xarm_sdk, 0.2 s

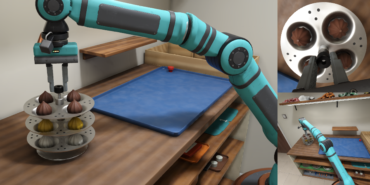R 524 795 194, 0 0 -100, 56 83 0, 25. Camera -189 1239 492, 63 -69 -35, -73 -69 3
arm.set_servo_cartesian([524.0, 794.6, 194.5, -179.8, 0.1, 146.1])
arm.set_gripper_position(191)

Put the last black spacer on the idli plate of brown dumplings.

arm.set_servo_cartesian([523.4, 795.0, 188.9, -179.8, 0.1, 146.1])
arm.set_gripper_position(116)
